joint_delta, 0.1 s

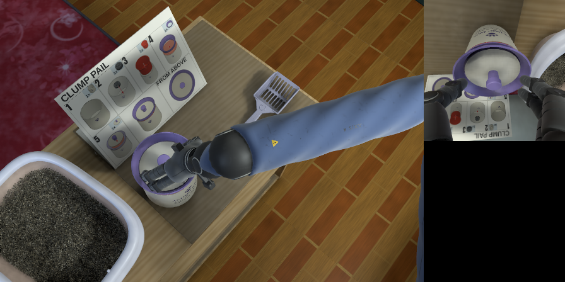R joints 124 45 -111 120 -65 -5 71, 790 -175 207, 50 14 -85, -10 99 10, 107, tips 0 -68 177, 15 63 179, -15 62 178. Torso joints 531. Base. Camera 444 -28 1173, 30 -26 -92, -65 -76 0

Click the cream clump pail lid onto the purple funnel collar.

R526505513505480531506497t500503500i500500500m500500500 B500500500
